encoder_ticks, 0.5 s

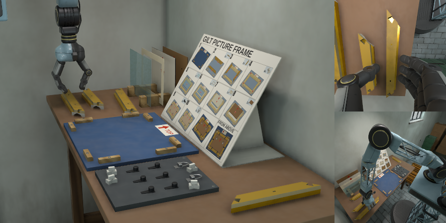R joints -37 61 11 110 -46 14 -87, 459 419 74, 0 -1 -100, -99 11 0, 49, tips 0 -40 175, 30 33 178, 0 33 178, -30 33 178. Torso joints 820. Base. Camera 26 -1308 538, 42 85 -31, 90 -45 0
1627,2743,2175,3294,1529,2209,1061,49,0,-40,175,30,33,178,0,33,178,-30,33,178,820,0,0,2048

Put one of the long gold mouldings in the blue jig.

1611,2759,2167,3283,1519,2196,1064,50,0,-38,175,30,35,178,0,35,178,-30,35,178,820,0,0,2048
